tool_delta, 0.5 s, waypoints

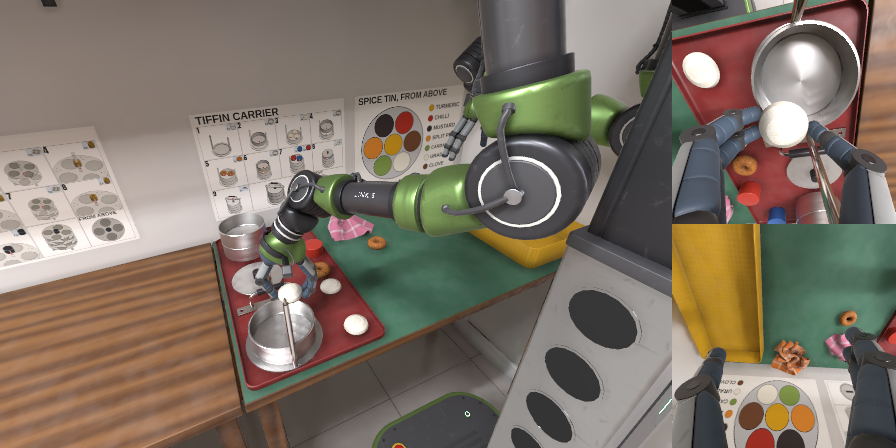R 354 266 858, -7 98 16, -84 3 -55, 126, tips 0 -75 146, 12 74 147, -12 74 147. L -118 460 513, 0 100 3, -99 1 -16, 48, tips 0 33 145, 12 -33 146, -12 -32 146. Base. Camera 570, -2 50 87, 100 4 0

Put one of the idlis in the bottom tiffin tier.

R500500500500500500500 L503523550499499511485t500496499i500503499m500502500
